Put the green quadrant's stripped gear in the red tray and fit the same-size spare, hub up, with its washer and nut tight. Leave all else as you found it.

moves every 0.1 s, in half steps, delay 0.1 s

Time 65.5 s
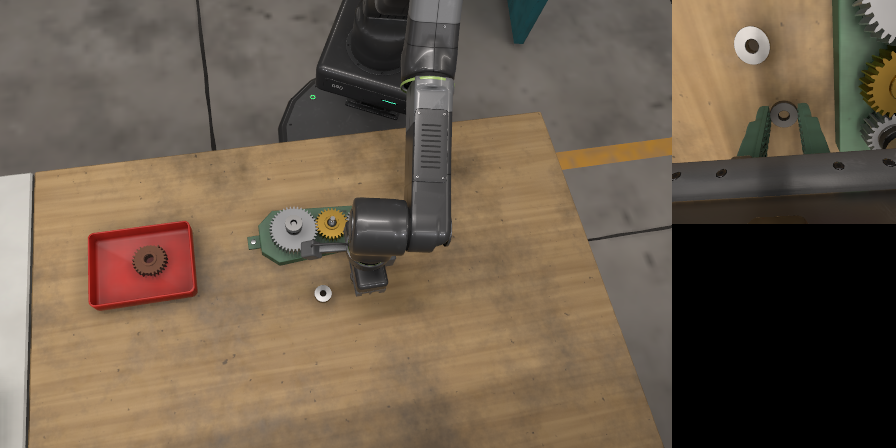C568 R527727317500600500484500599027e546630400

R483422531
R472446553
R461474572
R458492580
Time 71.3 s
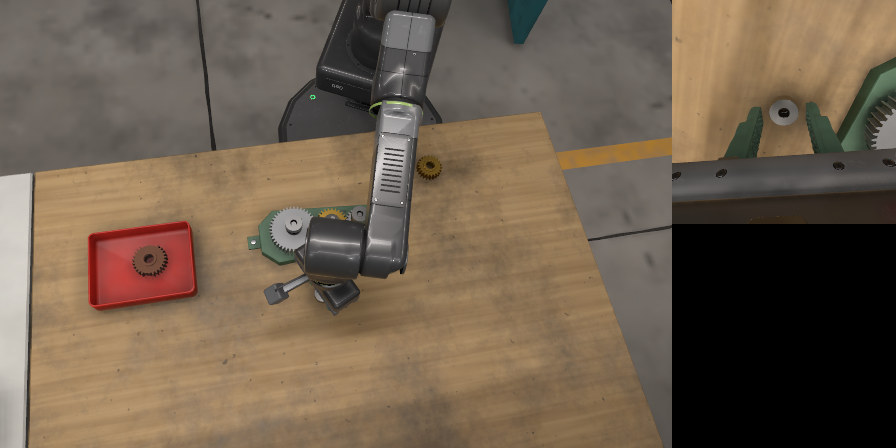C568 R512730309500600500444500583043e539638392

hold
hold
R498498502498500500479
hold
R500498502
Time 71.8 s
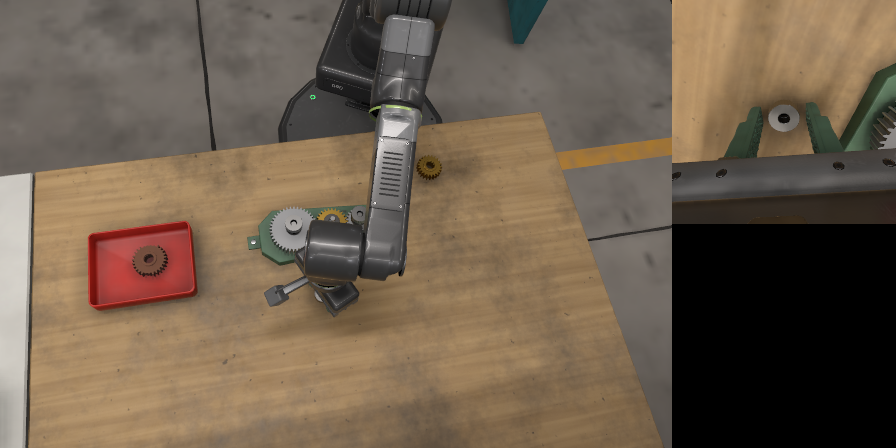C568 R512732309500600500444500583043e539638391

hold
hold
hold
hold
R500498502500500500490
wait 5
R500486502
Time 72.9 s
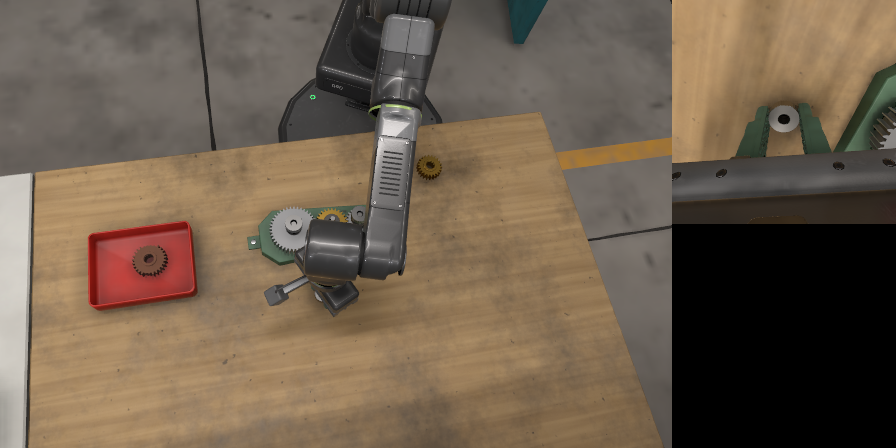C568 R512732309500600500444500583029e539638391

R500470502
R500438502500498500500
R500416506500494500500
R503412528500486500500
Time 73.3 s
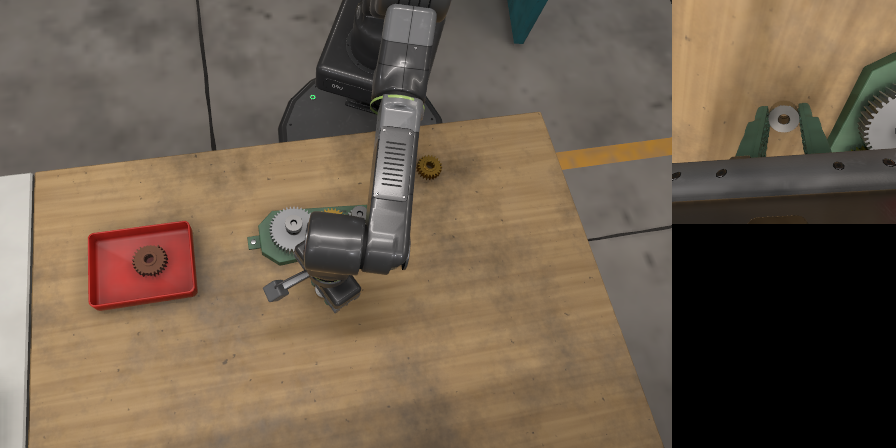C568 R512723309500600500443500582029e539636393

R506428554500478500500
R510456580500472500500
R512484600500468500500
R513498608500466500500
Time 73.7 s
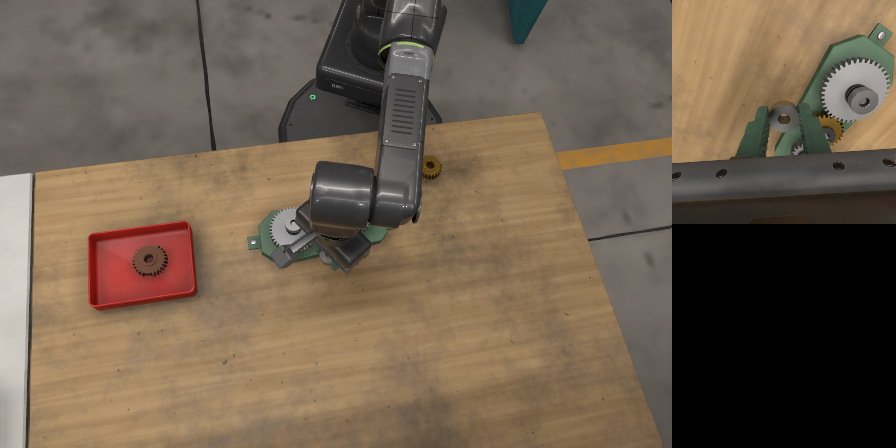C568 R514711322500600499429500571029e540626405

R510502600502468500500
R507510564502474500500
R503518524502480500500
R500514504
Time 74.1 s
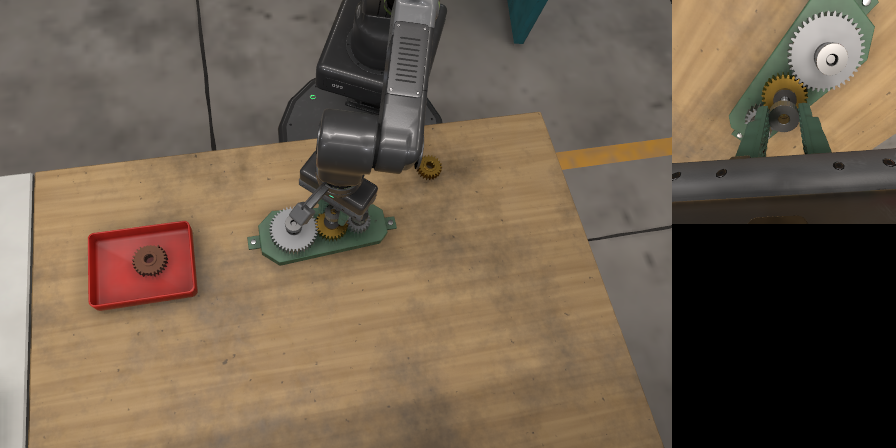C568 R516712339500600500416500554029e542617420

hold
hold
R500498502
R500502502
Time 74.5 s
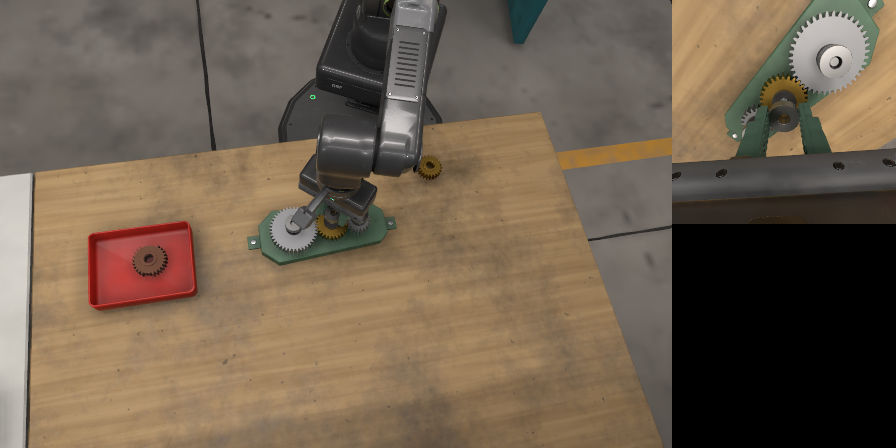C568 R516714339500600500414500552029e542618420

R500508502
R500510502
R500508502
R500508502498500500500
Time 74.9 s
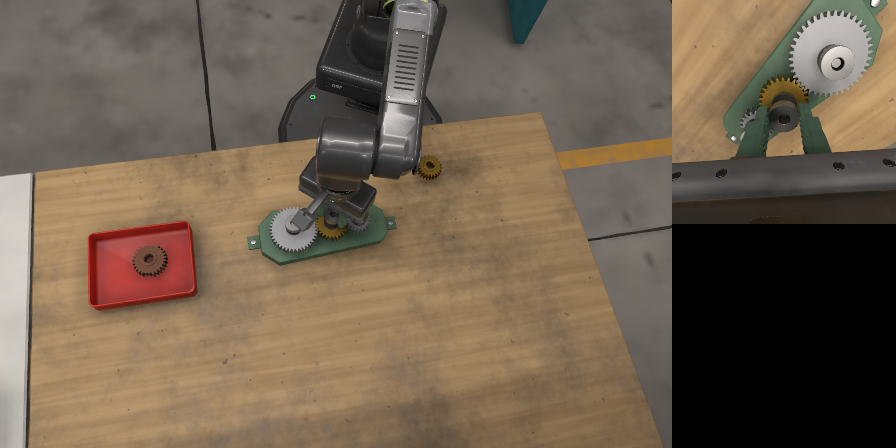C568 R516715339500600500414500552029e542618419

R500508502
R500504502
R500500502
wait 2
R500500502500514500500
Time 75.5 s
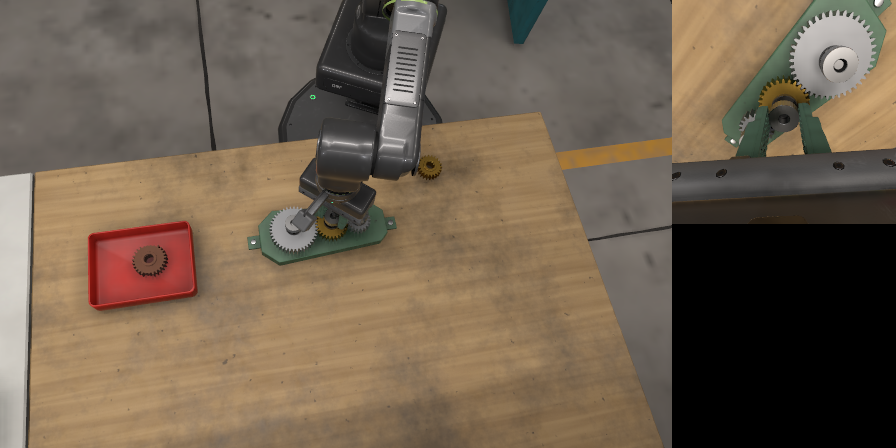C568 R516717339500600500414500552029e542618419

R500502502500536500500
R500502502500568500500
R500502502500594500500
R500502502500606500500
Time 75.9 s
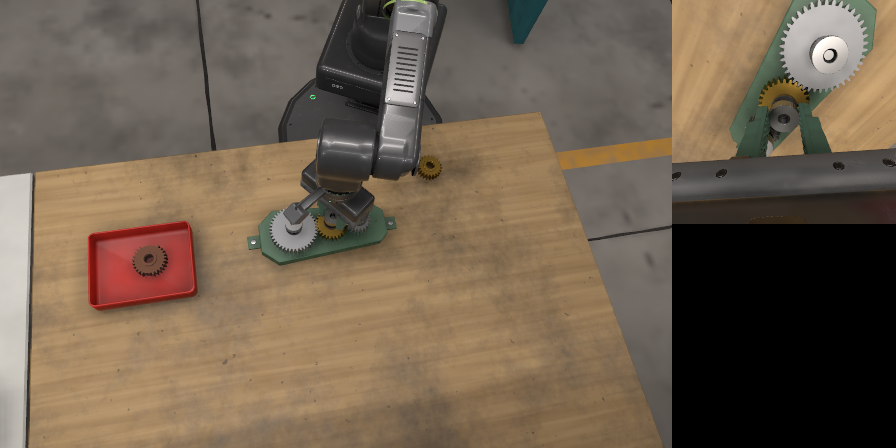C568 R516717339500600500431500573029e542618419

R500502502500610500500
R500502502500612500500
R500502502500612500500
R500502502500610500500
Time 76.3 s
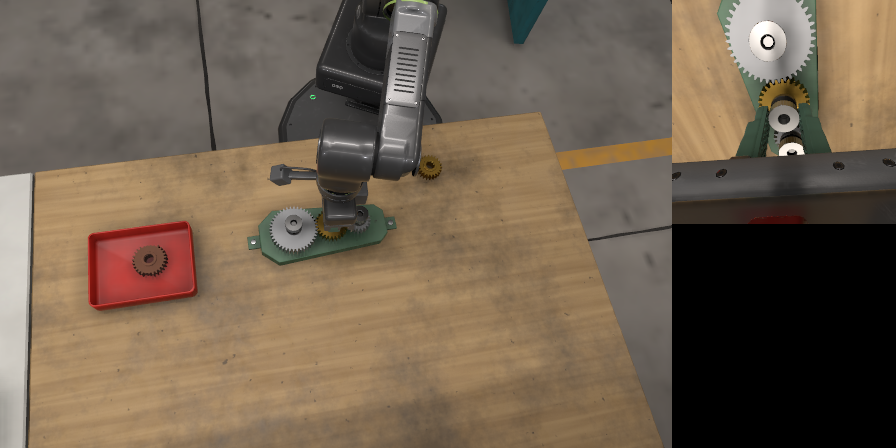C568 R516717339500600500504500600029e542618419

R500502502500610498500
R500502502500612498500
R500502502500612500500
R500502504500610500500
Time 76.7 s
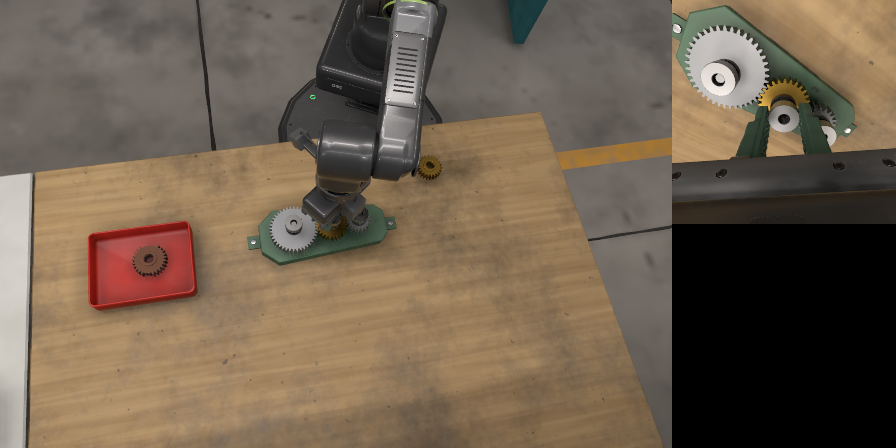C568 R516717339500600500576500565029e542618418

R500502504500610500500
R500502504500612500500
R500502504500612500500
R500502504500610500500
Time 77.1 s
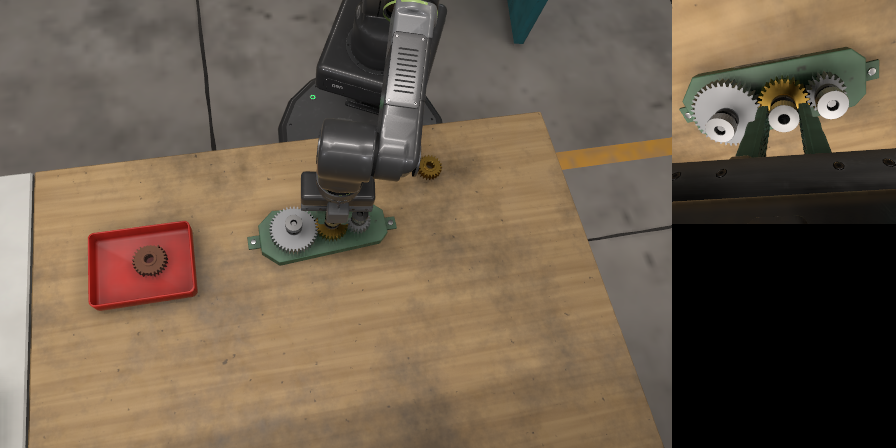C568 R516717339500600500599500490029e542618419

R500502504500610498500
R500502504500610498500
R500502502500612500500
R500502502500612500500
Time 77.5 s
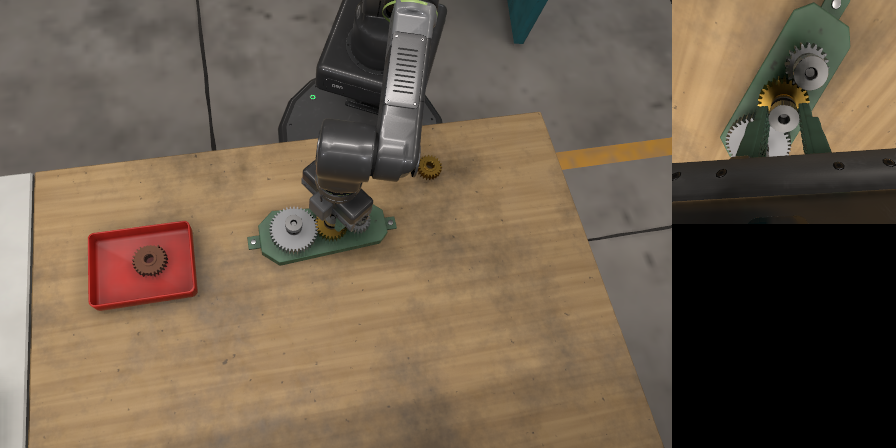C568 R516717339500600500561500421029e542618418

R502502502500610500500
R502502502500610500500
R500502502498612500500
R500502502498612500500
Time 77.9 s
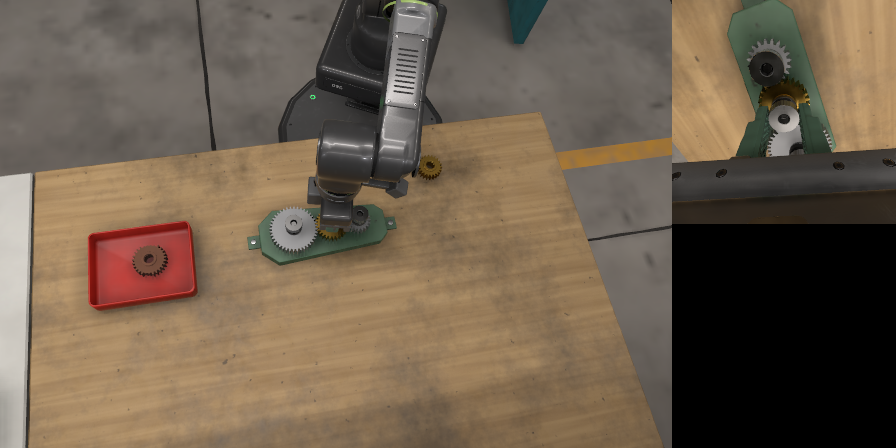C568 R516717339500600500484500401029e542618418

R500502502500610500500
R500502502500610500500
R500502502498604500500
R500502502498566500500
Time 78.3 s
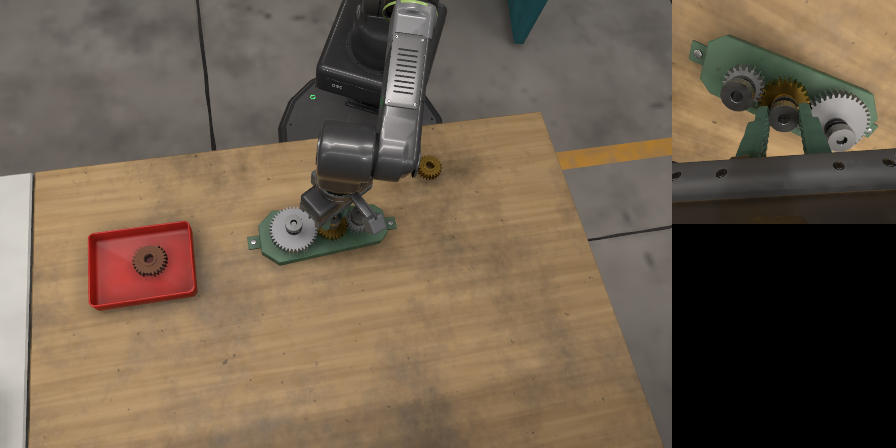C568 R516717339500600500417500444029e542618418

R500502502500526500500
hold
hold
R500498502
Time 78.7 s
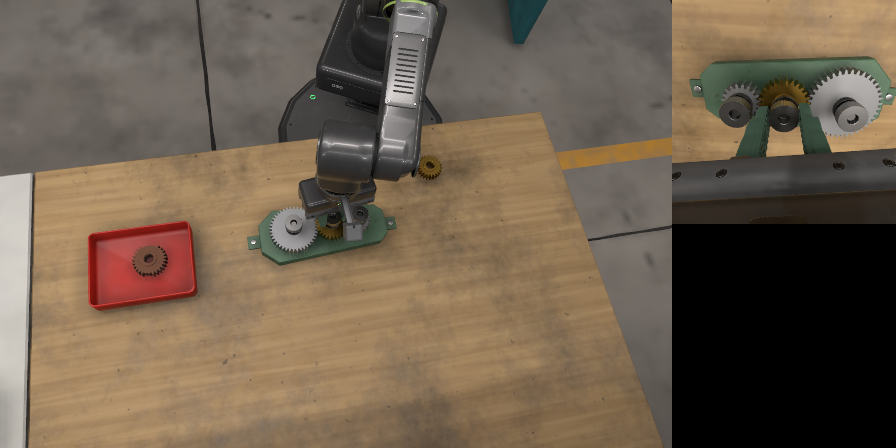C568 R516717339500600500404500471029e542618418

hold
hold
hold
R500498502500500500510
R500498502500500500507
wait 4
R500500502500496500500
